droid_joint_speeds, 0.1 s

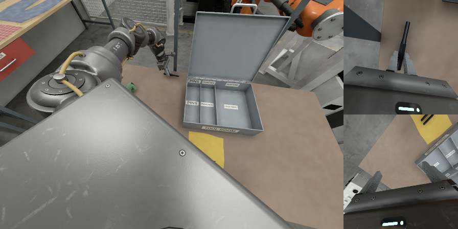R joints 151 36 -128 125 -65 40 171, 409 -276 1242, 0 0 -100, 0 100 0, 110. L joints 77 43 -121 38 -43 40 -142, 601 532 840, 15 -30 -94, -89 -45 0, 16. Torso joints 808. Base. Head 42 62. Camera 99 43 1485, 35 32 -88, 67 -74 0

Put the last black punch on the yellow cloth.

[-0.01, 0.00, -0.01, -0.02, 0.00, 0.00, -0.02, 0.00, 0.29, 0.51, 0.29, 0.97, -0.18, -0.63, 0.16, 0.90, 0.000, 0.000, 0.000, 0.00, 0.00, 0.00]
